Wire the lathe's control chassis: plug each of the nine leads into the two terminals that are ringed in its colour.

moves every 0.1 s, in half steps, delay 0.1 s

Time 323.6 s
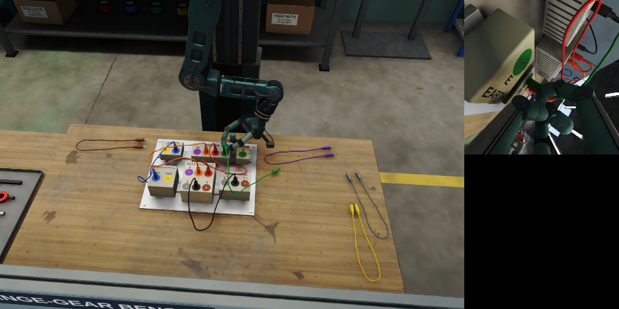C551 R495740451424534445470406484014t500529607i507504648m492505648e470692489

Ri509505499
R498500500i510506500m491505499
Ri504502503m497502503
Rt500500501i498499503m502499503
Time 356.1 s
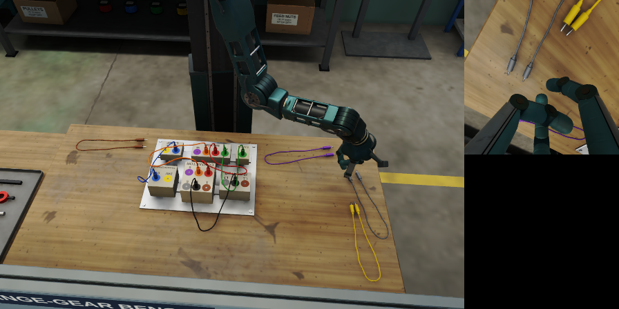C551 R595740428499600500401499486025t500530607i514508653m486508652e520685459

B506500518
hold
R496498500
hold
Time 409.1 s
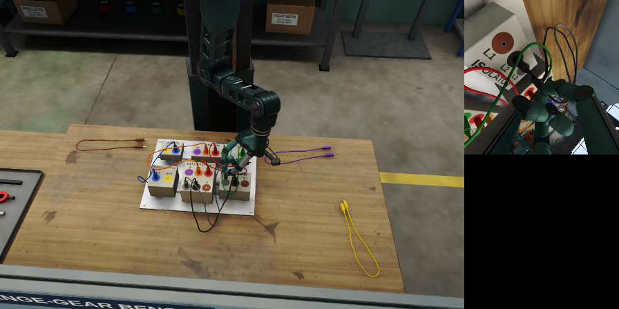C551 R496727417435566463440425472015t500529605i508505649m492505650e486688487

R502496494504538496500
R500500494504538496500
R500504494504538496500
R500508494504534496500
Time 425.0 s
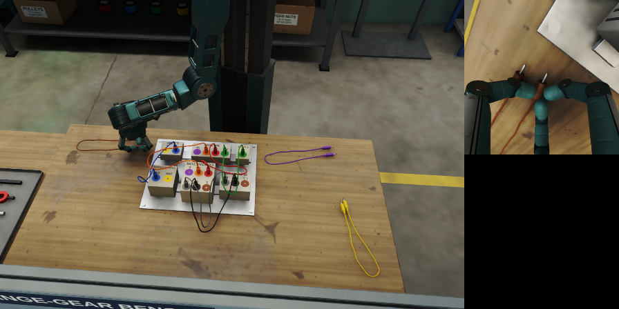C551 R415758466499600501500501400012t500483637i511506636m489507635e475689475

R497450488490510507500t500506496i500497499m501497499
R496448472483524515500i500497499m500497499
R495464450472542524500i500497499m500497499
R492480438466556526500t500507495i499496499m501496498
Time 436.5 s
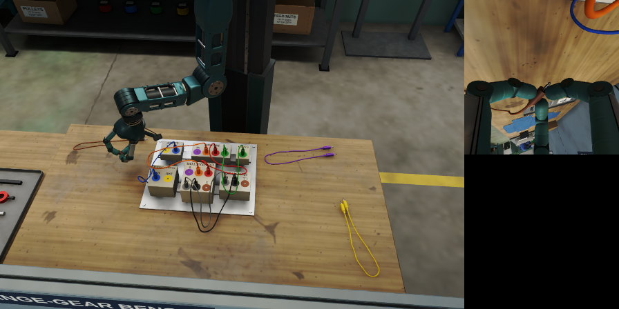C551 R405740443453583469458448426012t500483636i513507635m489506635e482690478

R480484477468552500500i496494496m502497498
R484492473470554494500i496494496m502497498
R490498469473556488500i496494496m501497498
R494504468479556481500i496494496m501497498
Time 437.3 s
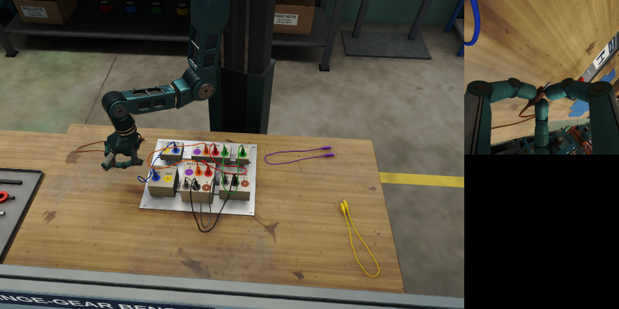C551 R401739431448584484415447499012t500484636i513507635m489506635e474689474

R504518472494552466500t500507496i496494496m501497499
R504520470494554468500i496494496m501497499
R506522470494554470500i496494496m501497499
R506522470492556472500t500506496i496494496m501497499
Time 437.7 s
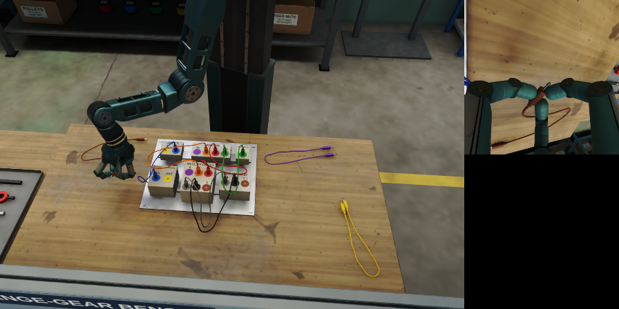C551 R403744425465594497412468535012t500484636i513507635m489506635e465686468

R504522470490556475500i496493496m501497499
R500526470490556475500i497493496m501497499
R496530470490556475500i497493497m501497499
R486532475492554474500i497493497m501497499
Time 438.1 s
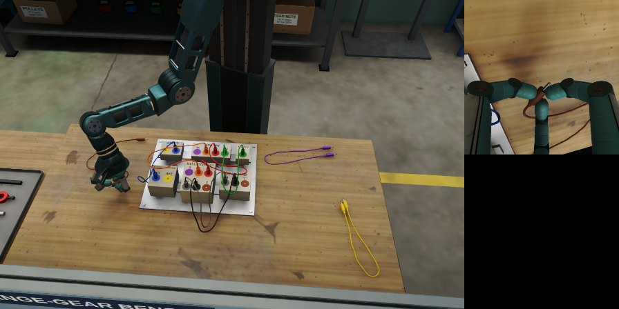C551 R404749419484599502429487569012t500484636i513507635m489506635e458683464

R477532480492546476500i497493497m500497499
R473532484493532484500i497493496m500497499
R475532490495518490500t500507495i496493496m500497499
R485526493i496493496m500496499
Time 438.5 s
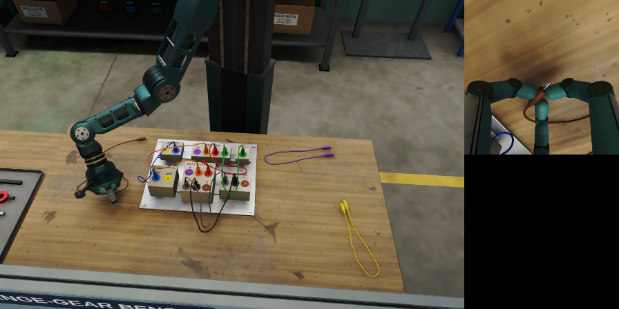C551 R400756415499600500451499587012t500484636i513507635m489506635e448678460

R492516495500502500500t500506496i497494496m500496499
R498508498t500505497i497495497m499497500
Rt500504497i498496498m498498500
Rt500505497i498496498m498498500
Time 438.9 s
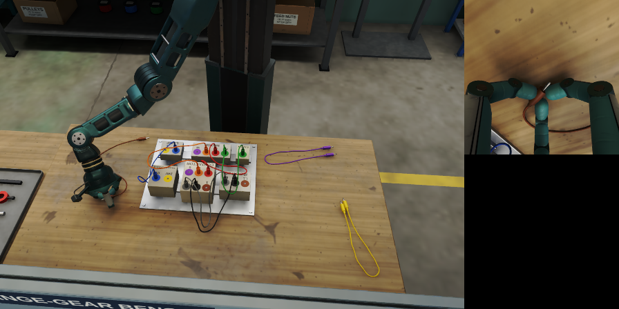C551 R398759414500600500453500588013t500484636i513507635m489506635e443674457

Ri498496498m499498500
Rt500504498i498497499m499498500
Rt500501499i499499499m500499500
Rt500499500i501500500
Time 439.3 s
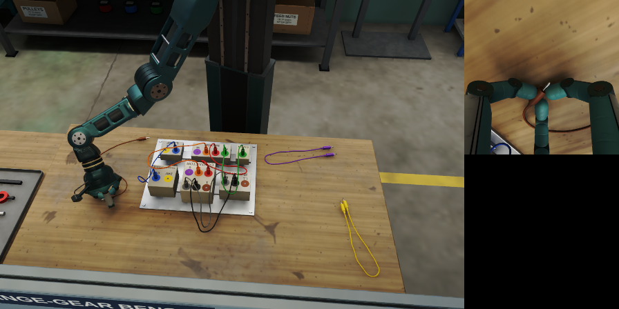C551 R398759414500600500453500588013t500484636i513508636m488507635e443675458

R500500500t500499500m499501500
Rt500498500i502501500m498501500
Rt500498499i502501499m497502500
Rt500494500i505503500m493504501
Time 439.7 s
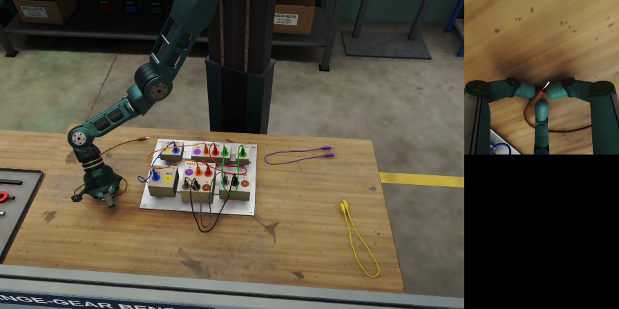C551 R398759414500600500453500588017t500481636i515508636m487507635e443675458

Rt500490500i510506501m489506501
Rt500488502i512507501m487507501
Rt500492501
hold
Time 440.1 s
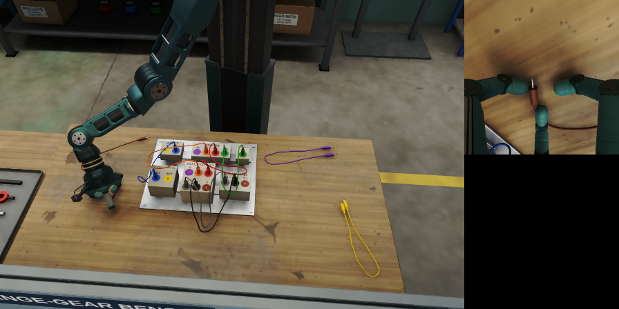C551 R398759414500600500453500588042t500470637i525514636m476514636e443675458

Rt500499499
R500498500
R500490500
R500478500
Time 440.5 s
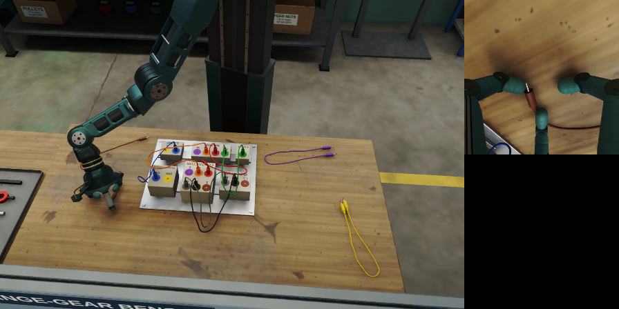C551 R398759414500600500453500588048t500468636i528516636m472516637e443675458

R500458500
R500444500
R500446500
R500458500
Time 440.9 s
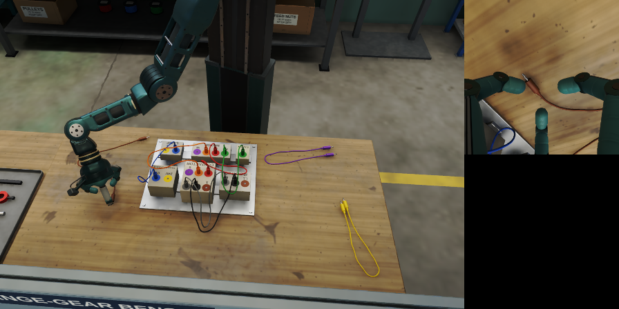C551 R398750414500600500453500588048t500468636i528516636m472516637e446677459

R500478500
hold
R500500500
hold
Rt500504505i492495504m508495504
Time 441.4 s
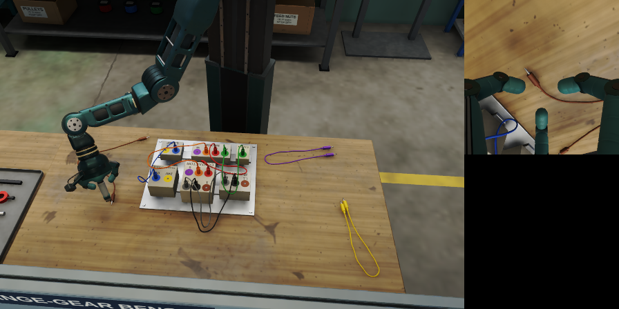C551 R398746414500600500453500588048t500468636i528516636m472516637e447678460

Rt500511508
Rt500513506i492495504m508495504
Rt500522495i492495503m508495503
Rt500525488i492495503m508495503
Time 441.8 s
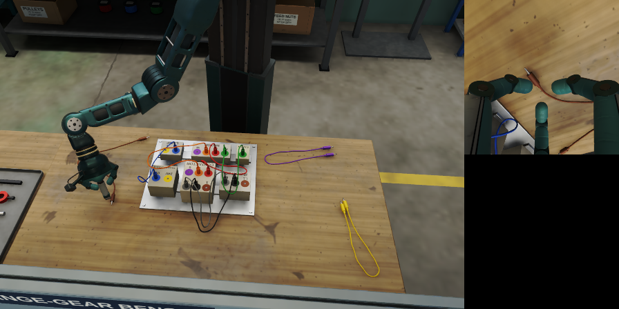C551 R398746414500600500453500588028t500479643i520512641m480511641e447678460

Rt500524486i491495502m509495502
Rt500522483i492495502m508496502
Rt500520483i496498503m504498503
Rt500517484i500500504m500500504
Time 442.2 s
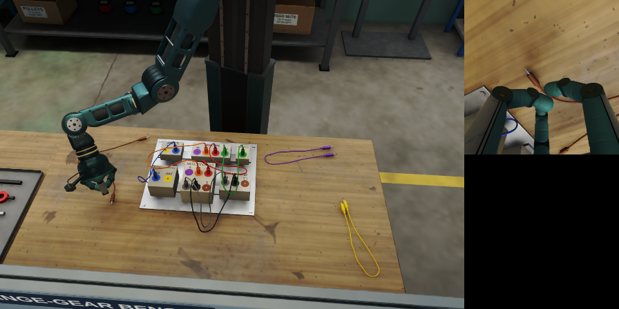C551 R398746414500600500453500588007t500511624i511506645m489506645e447678460

Rt500515485i503502505m497502505
Ri504502505m496503505
Ri504502504m496502504
hold
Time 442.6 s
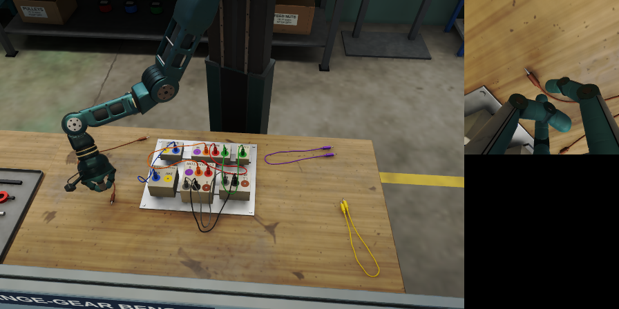C551 R398746414500600500453500588024t500528607i514508651m486508651e447678460

R502498500
R502486502498502498500
R503476508492504497500
R503474518477512490500
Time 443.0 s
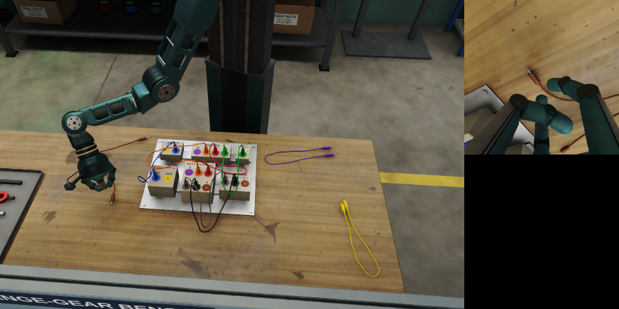C551 R398744414501600499454501589027t500529606i515509652m484509653e448678460

R506478528463522485500
R508484534453530483500
R510488533449534483500
R510492533449538487500
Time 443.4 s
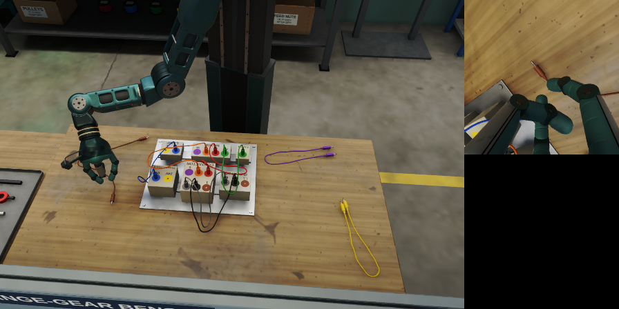C551 R400739419508595471471530591027t500529606i515509652m484509653e452682469

R510498529451540491500
R509520519462534495500
R507542508474524496500
R504546496488512499500
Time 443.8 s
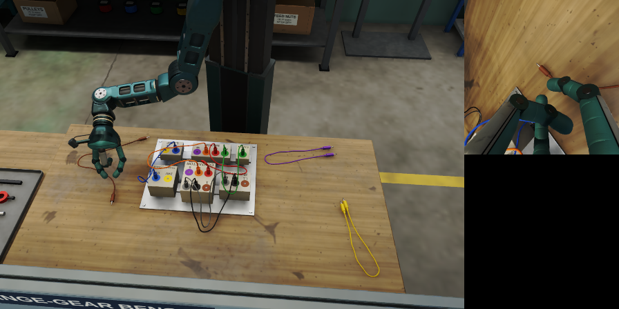C551 R401741423503581441496559581027t500529606i515509652m484509653e462686478

R499536492
R499520492
hold
hold
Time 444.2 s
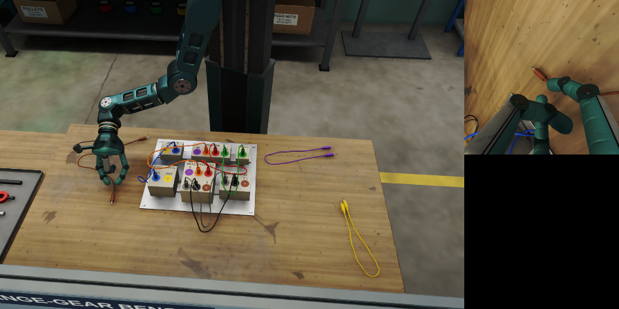C551 R401747422501579438499562579027t500529606i515509652m484509653e461686478

hold
R499510492
R499522482
R498526478
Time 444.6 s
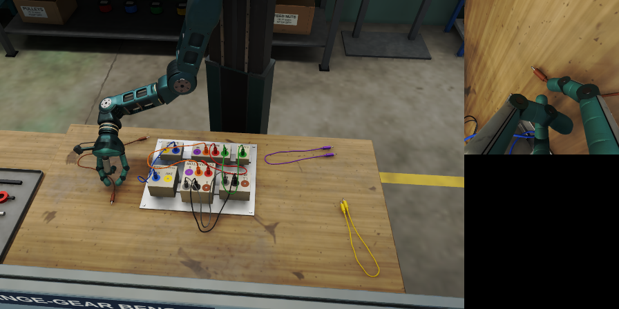C551 R402748421501579438499562579027t500529606i515509652m484509653e461686478

R501526480
R499524486
R501520492
R502514496
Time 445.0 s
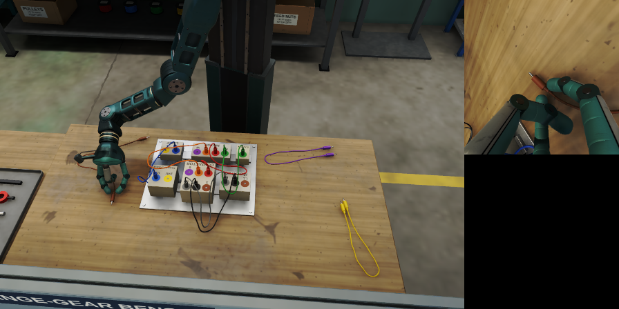C551 R401754417501579439498561579027t500529606i515509652m484509653e457684476

R500510498
hold
Ri502501502m497502502
Ri503502502m496502502
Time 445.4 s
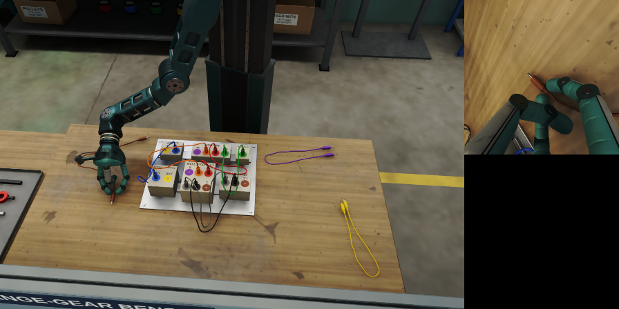C551 R401754417501579438498562579025t500529606i514508652m486508652e455684475

Ri504502503m494503503
Ri505503503m493504503
Ri506504504m492504504
R502504498
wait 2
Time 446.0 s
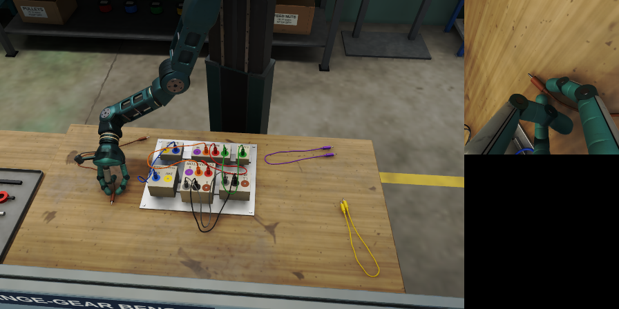C551 R401754417501579438498562579026t500529606i514508653m485509653e455684475

hold
Ri488493493m512493494
hold
hold
R498500500i494497497
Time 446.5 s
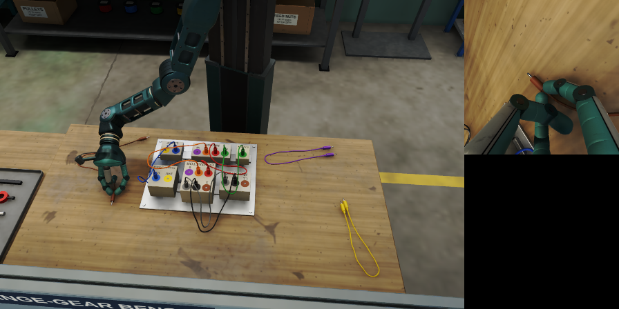C551 R402755417501579439498561579016t500529606i508505650m491505650e455684475

Ri493496496m507496496
hold
Rt500500497m508496495
Rt500499497
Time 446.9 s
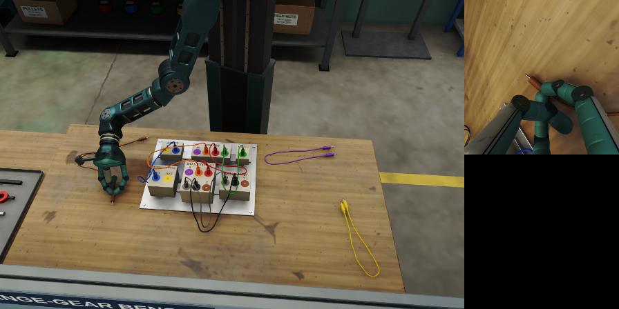C551 R402755417501579439498561579014t500529606i507504649m492505650e455684475

Rt500499497
hold
hold
R500504500t500501502
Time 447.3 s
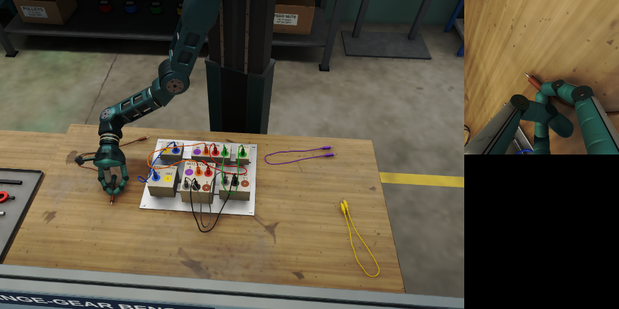C551 R401755417501579439498561579013t500528603i507504649m492504649e455684475

R500506498t500501503
R500506498t500501503
R502502498
R502488500
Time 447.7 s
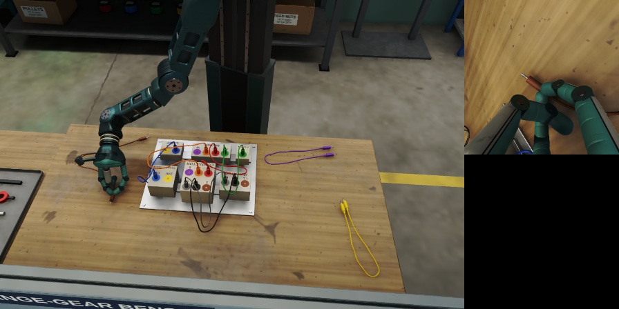C551 R401755417501579438498562579014t500529606i507504649m493504649e454684475

R502474500t500500499
R500464500
R500464500
R500476502
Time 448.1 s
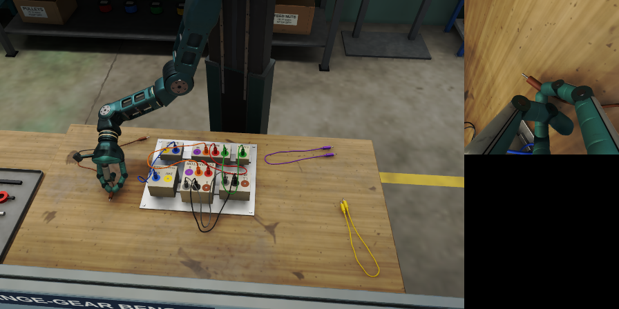C551 R402750417501579439499561579014t500529605i507504649m493504649e458685476

R500490500
hold
hold
R500500500
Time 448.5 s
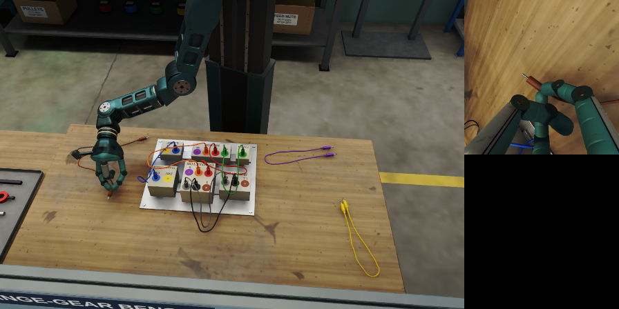C551 R402748417501579439499561579014t500529605i507504649m493504649e460686476

hold
hold
R500484498
R498464494
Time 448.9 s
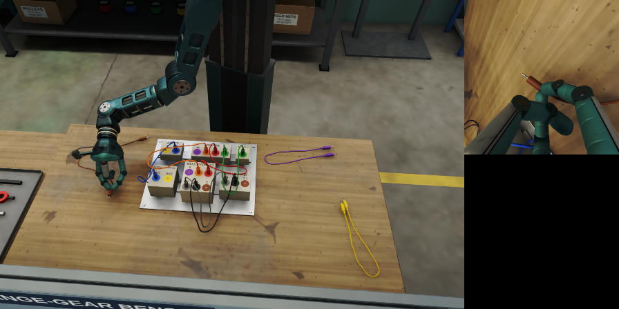C551 R402748417501579439499561579014t500529605i507504649m493504649e460686476

R489438479
R481418463
R476404449502494500500
R474398446506488500500
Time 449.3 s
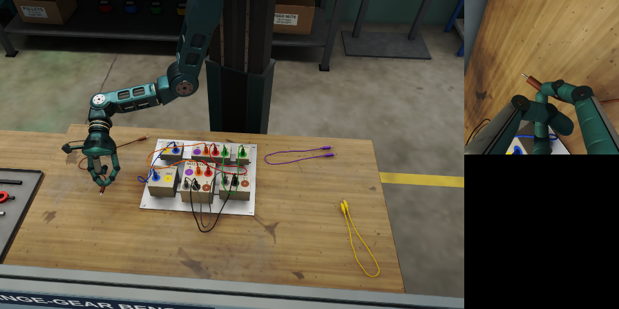C551 R399734412501579439498561579014t500529605i507504649m493504649e462686475

R470394442508480499500
R470396442512474501500
R472394442514470501500
R476396444516470503500
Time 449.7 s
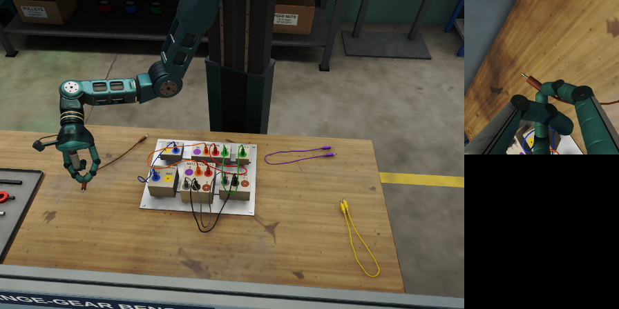C551 R393712400510584446485555582014t500529605i507504649m493504649e450681468

R480394445516468503500
R486392445516464505500
R490390445517464507500
R492390446517466509500
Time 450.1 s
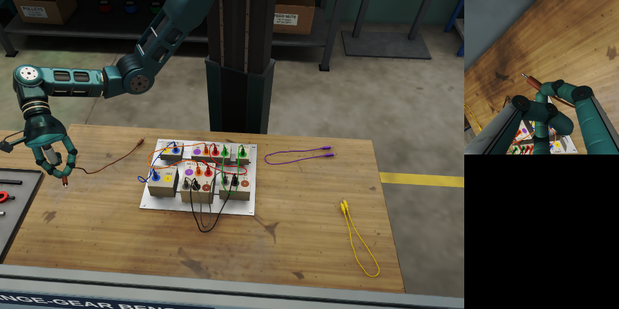C551 R390690388519590460464544582014t500529605i507504649m493504649e432666455

R501388450515472511500
R509388455511476513500
R522388464503484518500
R532388474494492522500
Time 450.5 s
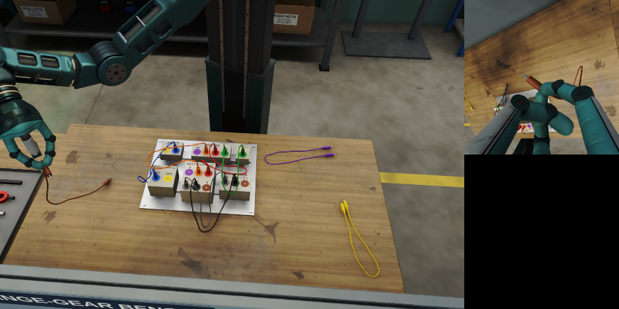C551 R391666379517595473444532577014t500529605i507504649m493504649e422646441

R545388481484498527500
R551392486478500528500
R557396484474498530500
R561406478474496532500
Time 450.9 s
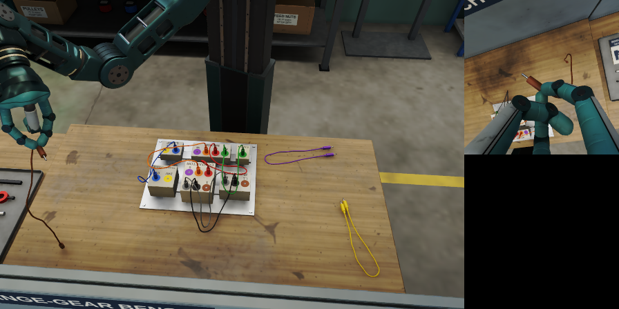C551 R399643374499592461437530572014t500529605i507504649m493504649e425644436

R574442475472492536500
R589484478469490542500
R594534492469488550500
R591566506474488560500
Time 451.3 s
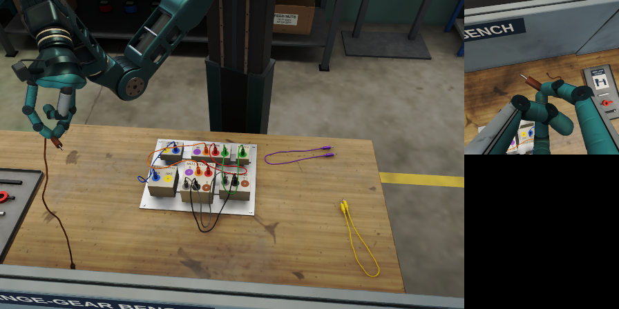C551 R415633369477578442425524562014t500529605i507504649m493504649e433650432

R588584520485488567500
R584588526495488573500
R578586525505490576500
R575584519513490577500
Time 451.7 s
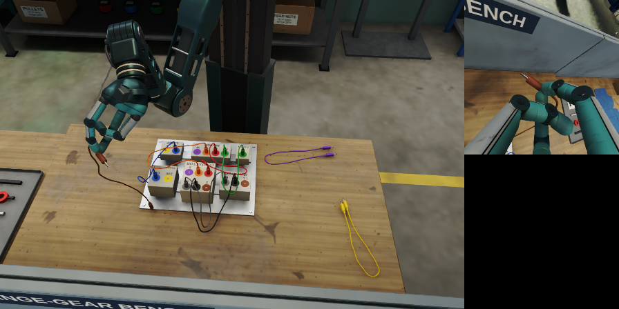C551 R432650373450553432416490554014t500529605i507504649m493504649e458676442

R577584515517492579500
R579582515517494577500
R583580516517492571500
R587578516518488559500
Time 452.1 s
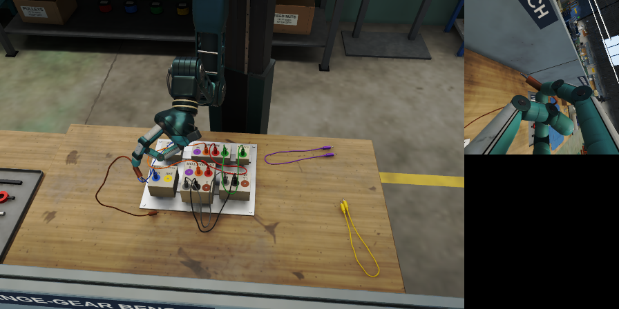C551 R449667377431526433434441546014t500529605i507504649m493504649e483688465

R591574516519486543500
R593572518522486531500
R594568524525486518500
R592564532527486510500
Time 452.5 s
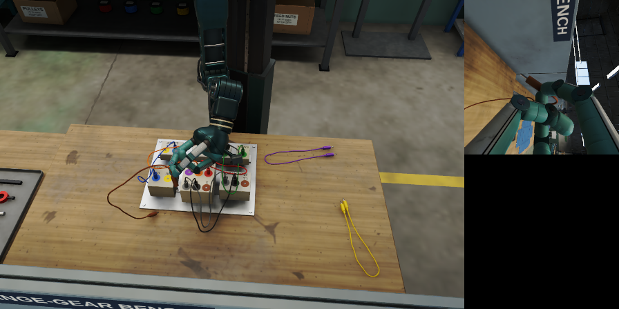C551 R468682380431515429451418530014t500529605i507504649m493504649e486690482

R589560544528486504500
R586558554530488502500
R581556567530492502500
R573556573530494504500
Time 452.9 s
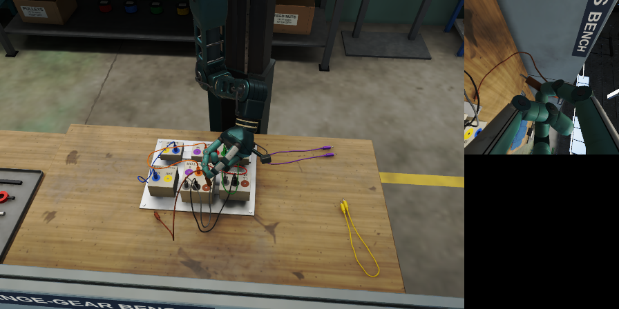C551 R487695391437527427453412508014t500529605i507504649m493504649e484690486

R567556578531496508500
R565558578529500512500
R569564569529504516500
R572572557527506518500
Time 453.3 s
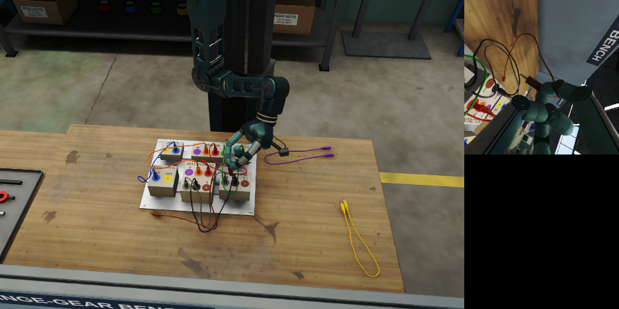C551 R501707407436536432460409489014t500529605i507504649m493504649e482690485

R559580544521508517500
R538586533513506513500
R517574519
R505552508
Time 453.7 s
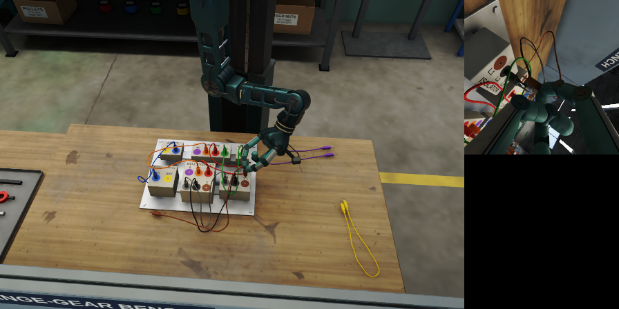C551 R511724416429536440471407479014t500529605i507504649m493504649e489690479

R498526502502500498500
hold
R500502500
hold
